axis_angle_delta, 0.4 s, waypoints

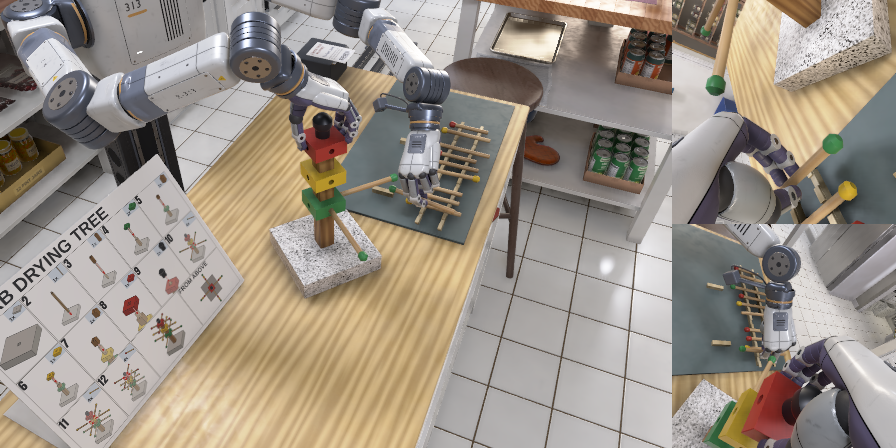R 660 -46 288, 0 1 -100, 30 96 1, 53, tips 13 11 124, 21 79 125, 5 79 125, -13 80 122, -28 75 109. L 742 159 66, 31 10 -95, -29 96 0, 4, tips 15 -37 124, 24 -56 125, 6 -57 125, -10 -42 56, -22 -42 51. Base. Camera 1229 -622 882, -48 52 -70, 73 68 1

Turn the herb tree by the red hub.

right position: 0.1 0.0 -0.8; rotation: -0.60 0.80 -0.04 0.4; gripper: 3.8; thumb: 0.3 3.6 -0.9; index: 0.0 -2.0 -0.4; middle: 0.0 -1.1 -0.3; ring: 0.1 -0.5 -0.1; little: 0.0 0.0 0.0
left position: -7.9 -2.6 3.0; rotation: -0.03 0.01 -1.00 12.7; gripper: 0.0; thumb: 0.2 -2.2 -0.9; index: -0.3 1.2 -0.5; middle: -0.1 1.0 -0.5; ring: 0.0 -0.2 -0.1; little: 0.1 0.1 0.0
base: 0.0 0.0 0.0
